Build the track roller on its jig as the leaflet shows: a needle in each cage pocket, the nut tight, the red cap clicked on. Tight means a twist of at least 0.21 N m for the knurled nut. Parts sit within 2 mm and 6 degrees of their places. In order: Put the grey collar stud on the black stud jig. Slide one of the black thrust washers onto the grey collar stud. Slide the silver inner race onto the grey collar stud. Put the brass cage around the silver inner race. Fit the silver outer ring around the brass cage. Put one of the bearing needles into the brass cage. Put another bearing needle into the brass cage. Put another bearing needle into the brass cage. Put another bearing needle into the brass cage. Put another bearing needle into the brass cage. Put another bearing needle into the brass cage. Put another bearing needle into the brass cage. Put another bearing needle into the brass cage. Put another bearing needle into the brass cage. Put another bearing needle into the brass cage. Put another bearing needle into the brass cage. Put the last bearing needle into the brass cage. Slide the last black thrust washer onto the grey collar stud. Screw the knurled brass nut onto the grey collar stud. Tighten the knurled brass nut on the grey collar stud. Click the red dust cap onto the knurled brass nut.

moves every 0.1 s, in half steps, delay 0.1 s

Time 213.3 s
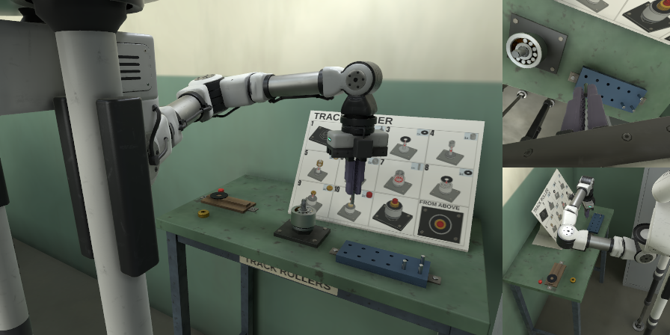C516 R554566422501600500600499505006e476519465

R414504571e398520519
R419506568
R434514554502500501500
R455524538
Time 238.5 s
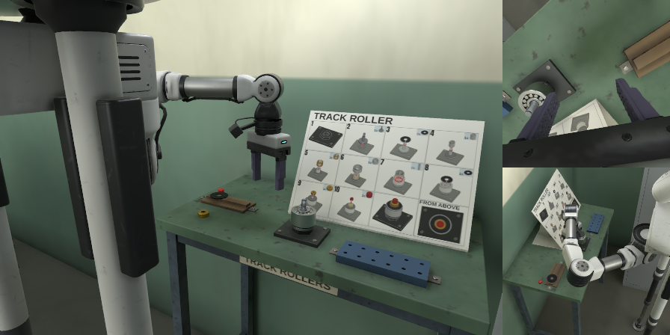C516 R511573454500600500435500576078e422516463

R442500563500422500500
R442500563500422500500
R442500563500422500500
R440500562500422500500
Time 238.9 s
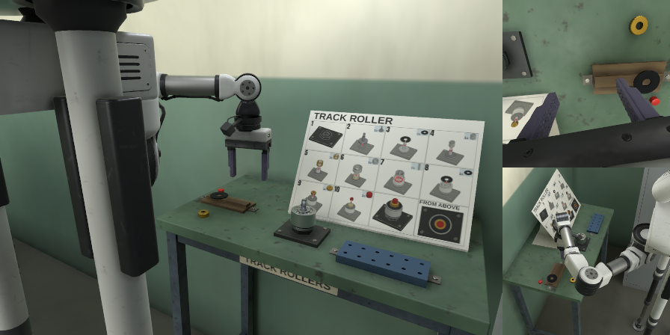C516 R500573467500600500405500530078e410514458

R439502563500424500500
R439504563500428500500
R443512562500432500500
R447524557500438500500
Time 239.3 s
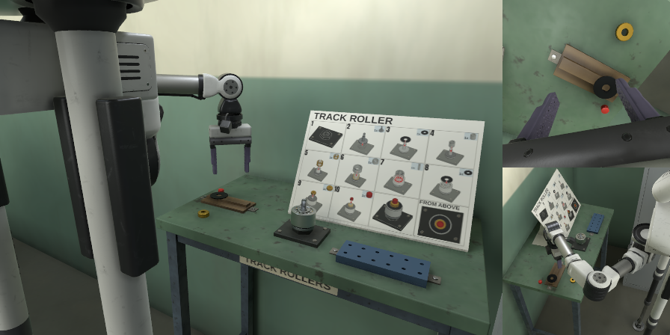C516 R487573480500600500403500477078e401512452

R457546548500444500500
R468562535500452500500
R482566519500466500500
R494556508502480501500
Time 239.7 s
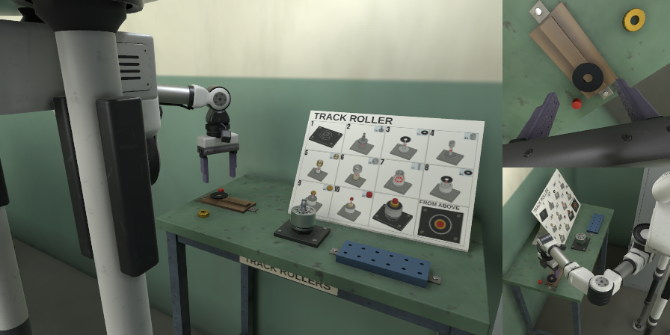C516 R479583489500600500418500442078e397515450

R500534500502492501500
hold
hold
hold
